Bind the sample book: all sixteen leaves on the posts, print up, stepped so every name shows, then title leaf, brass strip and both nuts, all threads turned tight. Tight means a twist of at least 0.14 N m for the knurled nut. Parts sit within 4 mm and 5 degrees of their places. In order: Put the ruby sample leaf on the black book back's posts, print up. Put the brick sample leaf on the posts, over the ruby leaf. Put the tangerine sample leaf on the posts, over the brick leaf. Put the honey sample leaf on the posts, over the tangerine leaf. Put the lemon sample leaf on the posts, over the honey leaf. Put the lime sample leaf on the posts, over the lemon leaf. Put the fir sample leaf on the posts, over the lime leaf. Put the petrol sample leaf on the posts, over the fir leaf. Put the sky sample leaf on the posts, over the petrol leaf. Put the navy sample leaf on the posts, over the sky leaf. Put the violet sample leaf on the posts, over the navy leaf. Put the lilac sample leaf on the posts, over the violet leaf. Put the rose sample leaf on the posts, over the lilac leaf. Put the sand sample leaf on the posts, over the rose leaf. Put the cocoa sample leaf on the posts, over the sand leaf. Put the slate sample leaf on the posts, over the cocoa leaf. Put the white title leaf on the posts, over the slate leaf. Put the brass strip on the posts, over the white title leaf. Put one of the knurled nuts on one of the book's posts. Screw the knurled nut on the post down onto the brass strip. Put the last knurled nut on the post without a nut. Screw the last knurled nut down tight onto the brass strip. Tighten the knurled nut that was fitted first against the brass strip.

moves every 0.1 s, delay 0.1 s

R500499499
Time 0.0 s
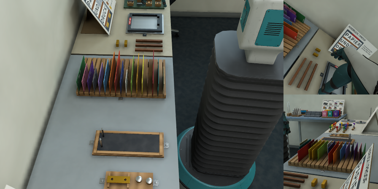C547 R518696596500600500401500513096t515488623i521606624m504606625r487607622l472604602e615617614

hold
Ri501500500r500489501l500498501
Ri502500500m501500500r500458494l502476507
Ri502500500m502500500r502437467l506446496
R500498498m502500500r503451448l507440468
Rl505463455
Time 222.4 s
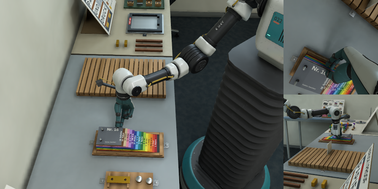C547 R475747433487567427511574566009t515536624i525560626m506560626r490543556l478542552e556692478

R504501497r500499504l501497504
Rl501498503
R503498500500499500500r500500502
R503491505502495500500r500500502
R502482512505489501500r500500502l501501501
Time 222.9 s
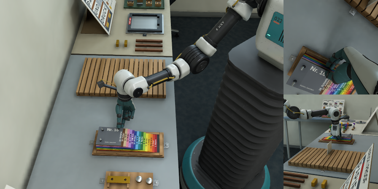C547 R476748432487567427510574566010t516534624i524559625m506560626r490541562l478539557e557693478

R500474521508484502500r500500502
R500470529511479503500l500500501
R501467539513475504500r500500502l500500501
R502466547514471506500m500499500l500500501
R504469554515469508500
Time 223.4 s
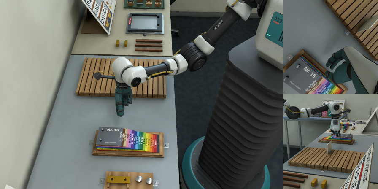C547 R477736445505577437486563576010t515534624i524559625m506560626r490541565l478539558e555693483

R505473557515468509500
R505479559515468511500
R505484559514468513500
R506492559512468514500
R506498556511468515500
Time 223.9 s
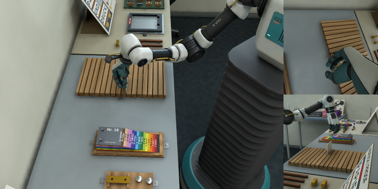C547 R479725476517593467435536567009t515534624i524559625m506559626r490541566l478539559e558698505

R507505551509470516500
R506509544507471516500
R506512535505474514500
R505513527503477513500
R503514519501481511500
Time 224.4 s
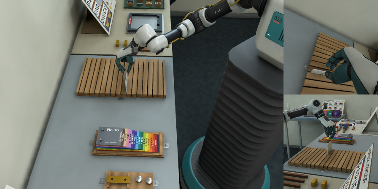C547 R482728502502599489404505526009t515534624i524559625m506559626r490541566l478539559e570689548

R502511513501486508500
R501507507500492505500
hold
hold
hold
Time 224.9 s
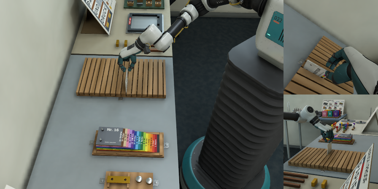C547 R482733508492599490400493504009t515534624i524559625m506559626r490541566l478539559e574676563

hold
hold
R500499499
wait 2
R500503500
R500507500
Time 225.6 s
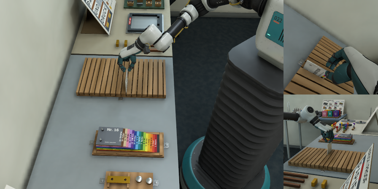C547 R482733508492599490400493505009t515534624i524559625m506559626r490541566l478539559e574677563

R500509500
R500509499
R500508499
R500507499
hold
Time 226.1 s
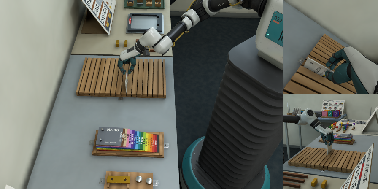C547 R482738509492599490400493505009t515534624i524559625m506559626r490541566l478539559e576682559

hold
hold
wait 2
R501499499t500504500i500495500m500494500
hold
Rt500504500i500495500m500494499
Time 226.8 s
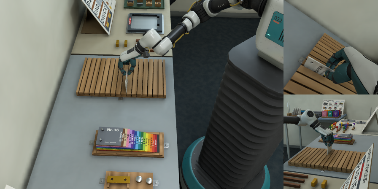C547 R482739509492599490400493505005t515536624i524557626m506556626r490541566l478539559e577683559

Rt500504500i500495500m500496499
R500493499t500504499i499498500m500497499
R500483499t501511496i499496498m499494497r500500498l501500498
R500471495501500499500t502518492i498493496m499491495r500500497
R500461488501500498500t502519492i498492496l501500497
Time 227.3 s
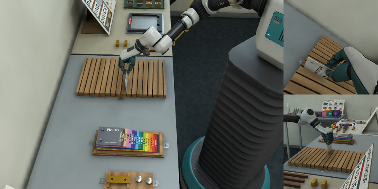C547 R482735509492599490400493505000t515539624i523553625m506553626r490541565l479539558e575680561

R499459476500500497500i498491496m499490495r500500497
R498464462r500500497l501500498
R498470453500502498500l500500498
R498477455501508497500r500500497l500500498
R498483460501514497500
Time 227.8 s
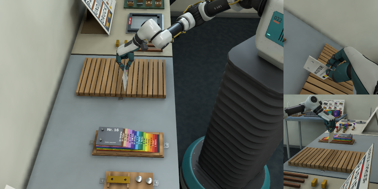C547 R481718493496599490400497507000t515540624i524553625m505552625r490540561l479539555e569685551

R497488464501520496500r500501497l500501498
R495491466501528493500
R494494467500535490500
R493498465499537488500r500501498l500501499
R492502464497537488500
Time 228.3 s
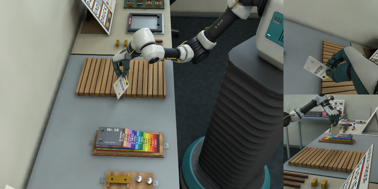C547 R479713475504599489414509551000t515540624i524553625m505552625r490541557l478540552e563701503

R490506463494534489500
R489510463490532490500
R489513463486532488500
R491515464482531486500
R497513466478530485500
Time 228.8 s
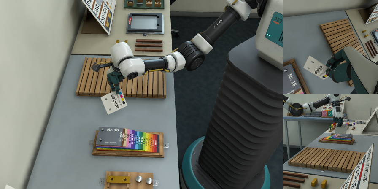C547 R473718454514593467461536585000t515540624i524553625m505552625r490542556l478541551e551687477

R502514470474529485500
R502517473471526488500
R501521474469522492500
R501523477468519495500
R501523481468517496500t501518493r500501500l500501499
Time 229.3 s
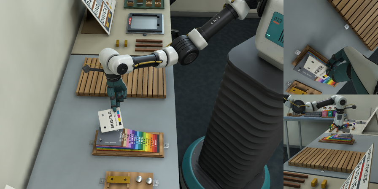C547 R472727437506563422509577563000t515540624i524553625m505552625r490542556l478541551e545682480

R501521486470514498500
R502517491474510499500
R502513495479507500500
R502508497485505501500
R501503499492503501500
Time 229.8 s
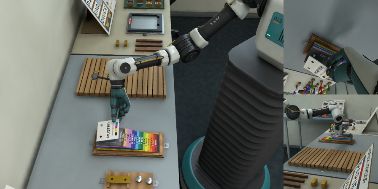C547 R471735430490523403522595520000t515540624i524553625m505552625r490543556l478542550e550691493

R502500500
hold
hold
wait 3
R502498501
hold
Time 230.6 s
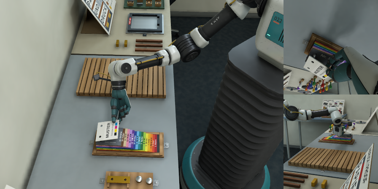C547 R471736430488518402521596515000t515540624i524553625m505552625r490543556l478542550e551692496

hold
R502498500
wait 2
R501499500501500503500t500518493
R501500500502500506500
R502502499502500506500
R502502499502500505500
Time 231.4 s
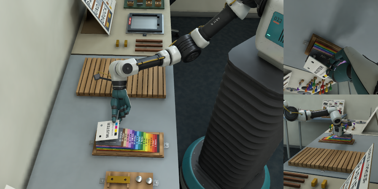C547 R471736430487519403518597517000t514540624i524553625m505552625r490543556l478542550e552693496

R502503499
R501504499
R501505500
R501505500
R501504500
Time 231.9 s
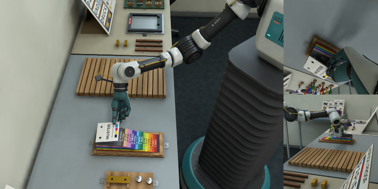C547 R471739430487520403514597519000t514540624i524553625m505552625r490543556l478542550e553694495

R501504500
R502503500
hold
hold
hold
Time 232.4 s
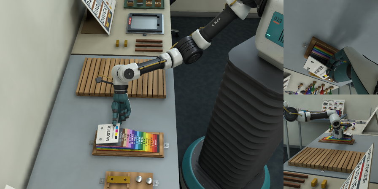C547 R471742430487520403514597519000t514540624i524553625m505552625r490543556l478542550e553694495

R501498500507499502500t500516494i498492497m501491495
R501498499513498503500t500514495i498493498m501492496
R502497498516498503500t499512496m500493497
R502497498516499503500t499511496i499495498m499495498
R502498498517499503500t499510496
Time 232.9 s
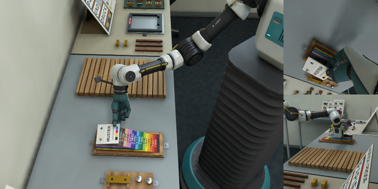C547 R471742430488534407510594533000t514539624i523553625m506552626r490543556l478542550e554693490

R502498498517499503500t500509497i500496499m500494497
R502497498517500503500
R502497498516500503500t500508497i499496498
R502496497515500503500
R502497498513500503500
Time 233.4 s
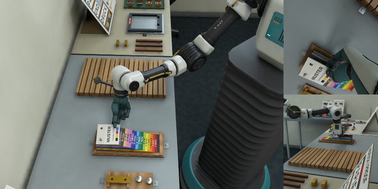C547 R472743430487559420505581559000t514539624i524553626m507553626r490543556l478542550e555691480

R502498498509500502500t499507498
hold
R501498500
hold
hold
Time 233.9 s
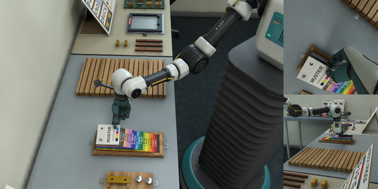C547 R472743430485568428503573569000t514539624i524554625m507553626r490543556l478542550e555690474

R501497500t500504499i499497499m500497499
R501496500500500500500t500501500i500501500m500499500
R501497503t500498500i500502500m500502500
R502499506t500496500i500504500m500504499
R503504509
R504508509i500502500
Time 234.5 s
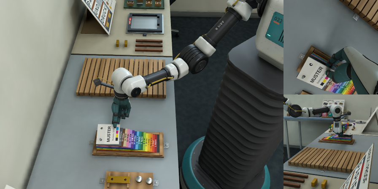C547 R472743431485568428504573569004t515537624i524557626m507556626r490543556l478542550e555690475

R504509505t500501500
R503507501t500501500m500503500r500499502l500499501
R503503497l501498504
R504500496t500499500m499501500r500498506l501497504
R504499497
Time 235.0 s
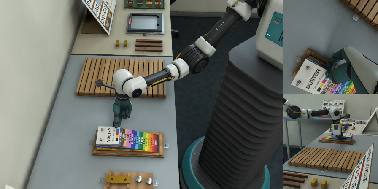C547 R473747433485568428504573569008t515536624i524559626m507560626r490542558l478541552e556692477

R503498500r500499504l500500502
R503493502l500500501
R502487505l500500501
R501482506r500500501l501500502
R501482506r500500502
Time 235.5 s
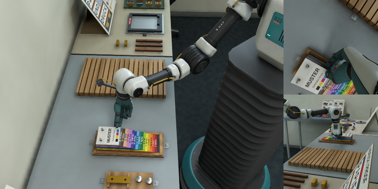C547 R474745433485568428504573569009t515535624i524559626m506559626r490540563l478539556e557693478

R502487503
Rr500500502l500500502
R501497500
Rl500500502
hold
hold
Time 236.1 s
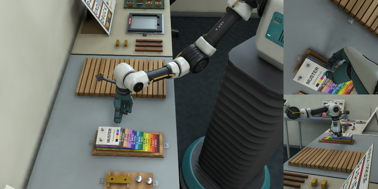C547 R474740435485568428504573569009t515535624i524559626m506559626r490540566l479539559e557693479

R501489501501498500500t500494501i500506500m500506500
R501481503503495500500t500483501i500516500m500516500
R499479504506488500500
R499483505508481500500
R498483506511475500500
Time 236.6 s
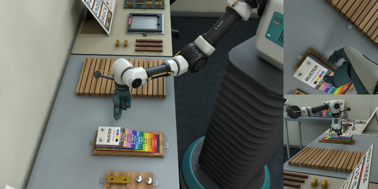C547 R474734436494572431495569573038t515520625i524574626m506574626r490540566l479539560e555691479

R499484508513471501500
R499485508514468503500
R500487509513466504500
R500488509512466505500
R501490509511466506500
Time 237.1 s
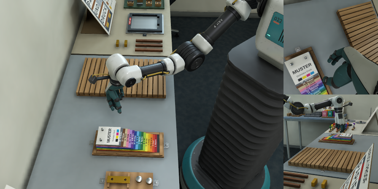C547 R473728442523586454452551572042t515518625i524575626m506575626r490540566l479539560e551685474

R501491509510466508500
R502493510509466508500
R502494510507465509500
R502495510506465509500
R502495511504465509500
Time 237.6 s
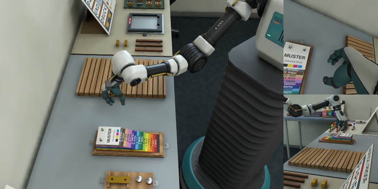C547 R474725448529595486412532535042t515518625i524575626m506575626r490540566l479539560e554689476

R502495511503465509500
R503496512502465509500
R503498512500464509500
R503499512499464508500
R503499512498465507500
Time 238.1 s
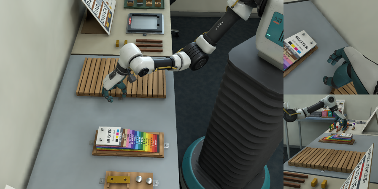C547 R474724455515599504404516476042t515518625i524575626m506575626r490540566l479539560e559697488

R503500513497465506500
R502502513497464505500
R502504513496464504500
R502504513495464502500
R502506513495465501500
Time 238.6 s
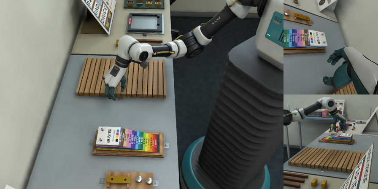C547 R474726461502600506437506422042t515518625i524575626m506575626r490540566l479539560e557697508

R502508512496466501500
R501510510497470500500
R501511508497475500500
R501515505498483500500
R502516504500490500500
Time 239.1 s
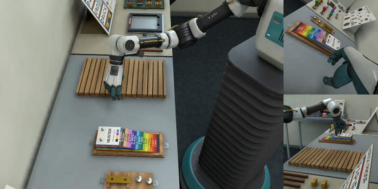C547 R474732466500600500485500401042t515518625i524575626m506575626r490540566l479539560e551690516

R502510502
R502503500500499500500
hold
hold
R501498500
B502502500
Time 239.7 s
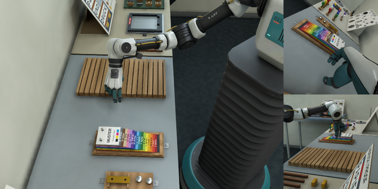C547 R474736467500600500491500400042t515518625i524575626m506575626r490540566l479539560e550690514

B506508500
B511516500
B517525500
B523533501
B528540501
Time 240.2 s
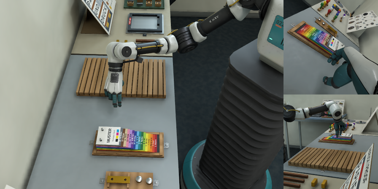C547 R475736458500600500491500400042t515518625i524575626m506575626r490540566l479539560e550690506

B532545501
B535550500
B537553500
B538555501
B538555501
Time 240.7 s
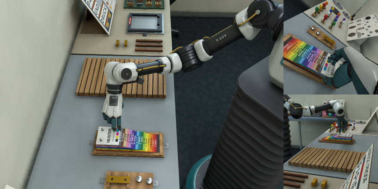C547 R476736425500600500491500400042t515518625i524575626m506575626r490540566l479539560e551690476

B538554501
B537552501
B534548501
B530544500
B525537500
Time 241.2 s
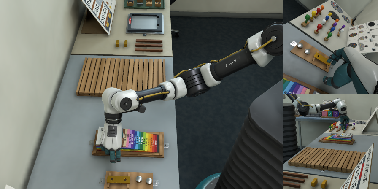C547 R477736390500600500492500400042t515518625i524575626m506575626r490540566l479539560e552690441

B521529500
B515522501
B509513500
hold
hold
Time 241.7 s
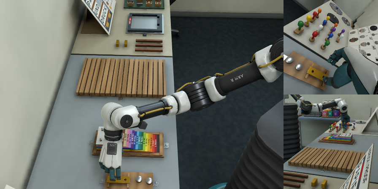C547 R478736374500600500492500400042t515518625i524575626m506575626r490540566l479539560e553690423

hold
hold
hold
hold
hold
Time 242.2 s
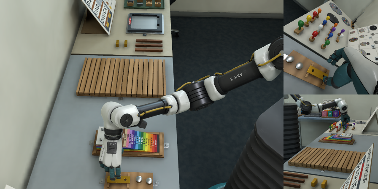C547 R477736375500600500491500400042t515518625i524575626m506575626r490540566l479539560e553690423

hold
hold
hold
R502499500
R501505499
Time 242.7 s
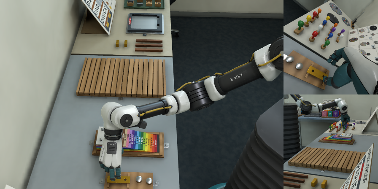C547 R477736375500600500491500400042t515518625i524575626m506575626r490540566l479539560e553690423

R501513499
R501518499
R501520500
R501521500500501500500
R502521500
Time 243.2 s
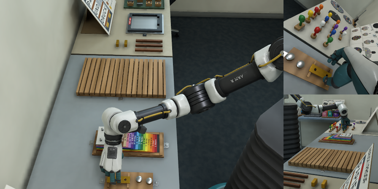C547 R477745375500600500491500400042t514518625i524575626m506575626r490540566l479539560e553690420

R502520500
R502519500
R501517499
R502514500
R502507500
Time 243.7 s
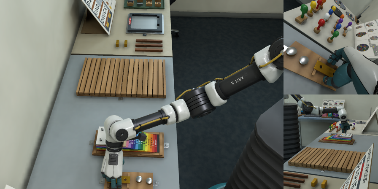C547 R477756375500600500491500400042t515518625i524575626m506575626r490540566l479539560e553691416

hold
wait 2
R501498500t500508500i500494500m500494500
hold
Rt500508500i500494500m500494500
Rt500507500i500494500m500494500
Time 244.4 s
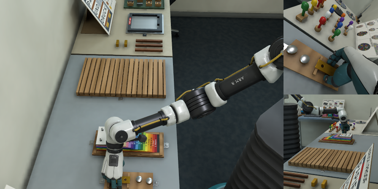C547 R477757375500600500491500400032t515524625i524571626m506571626r490540566l479539560e552691415

Rt500506500i500494500m500494500
Rt500501499i500494499m500499499
Rt501508498i500497499m500496498l500500499
Rt502516495i499495498m500494497r500500497l500500497
Rt502522494i499493498m500492497
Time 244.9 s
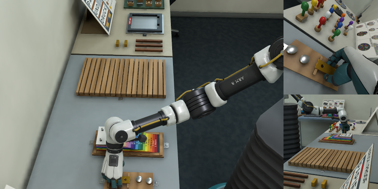C547 R477757375500600500491500400025t514526625i524565626m506567625r490540566l479539559e552691415

Rt502520494i499492498m500491497r500500497l501500497
Ri499491498r500500497l501501498
Rt502518495l501501498
Rr500500497l500500498
hold
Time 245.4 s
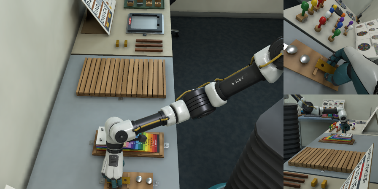C547 R477757375500600500491500400023t515529625i524566626m507567625r491540561l479540555e552691415

R501496500i498491497r500500497l500500498
R500486501
R499474504500503500500
R496465512500511500500r499501498l500501499
R493462521500521500500
